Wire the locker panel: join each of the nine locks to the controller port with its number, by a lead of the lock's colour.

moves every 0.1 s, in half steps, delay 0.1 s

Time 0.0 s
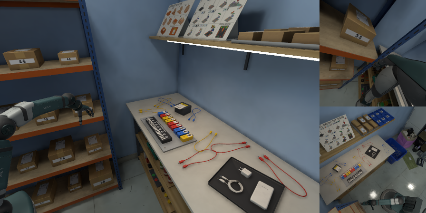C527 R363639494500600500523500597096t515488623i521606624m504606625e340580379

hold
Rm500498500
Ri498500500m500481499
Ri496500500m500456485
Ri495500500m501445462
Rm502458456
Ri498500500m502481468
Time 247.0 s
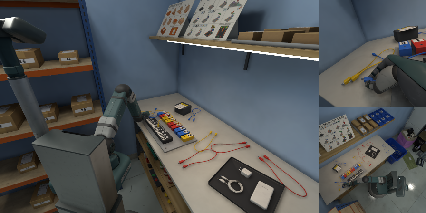C527 R454679576458551575587502548002t516534624i516556626m507544563e441581473

hold
hold
hold
hold
Rt501513496i503486494m500501500
hold
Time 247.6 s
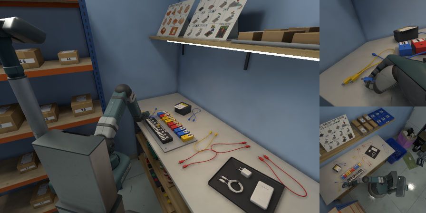C527 R454679576458551575587502548002t517534624i516556626m507544563e441581473

hold
hold
hold
hold
hold
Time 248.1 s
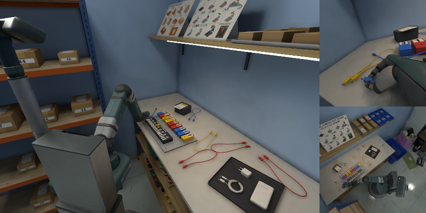C527 R454679576458551575587502548002t516533624i517556625m507545563e441581473

hold
hold
R500490500
R502474499
R504448500498498494500
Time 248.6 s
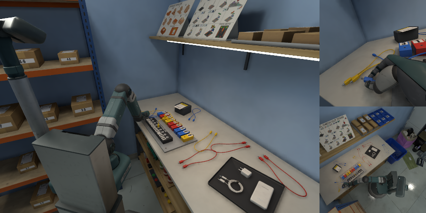C527 R454677576458551575587502548002t516533624i517556625m507545563e441580473

R509428499495494484500
R513416499492490476500
R518416498489488471500
R521430499487488468500
R524446497489486467500
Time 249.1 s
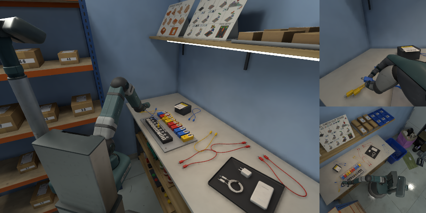C527 R457658576463564568583489555002t516533624i517556625m507545563e440568464

R527462497489486467500
R527474497490486469500
R529480498488486470500
R531480497487486468500
R528480496487486468500
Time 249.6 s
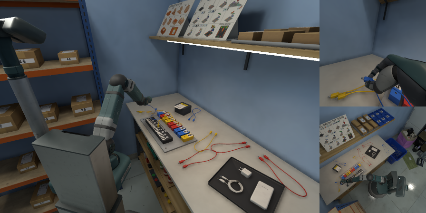C527 R465650574478580555569472567002t516533624i517556625m507545563e441562458

R528482496488486470500
R528484496488486470500
R528486496488486470500
R528488496488484470500
R528490496487484468500
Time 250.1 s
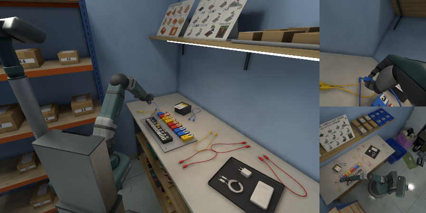C527 R474646573496590544549464579002t516533624i517556625m507545563e443560456

R528492496485484469500
R530492495486484471500
R530494495486484471500
R528496496486484471500
R528500496486484471500
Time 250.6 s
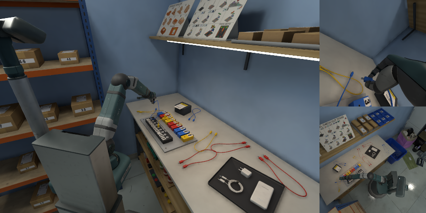C527 R482644571517593533525464590002t516533624i517556625m507545563e445560455

R528500496486482471500
R527500495486482471500
R527502495487484472500t503514496
R524508497487484475500
R519512497487484475500
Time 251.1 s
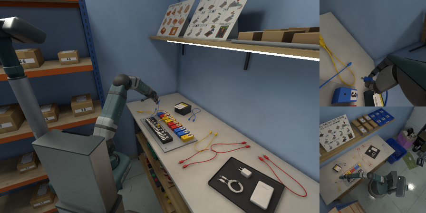C527 R490644570537590525501473596002t517533624i517556625m507545563e447561456

R517516497488484477500
R512518497490486480500
R511522498491488482500
R508522497492488484500
R504518500494490487500
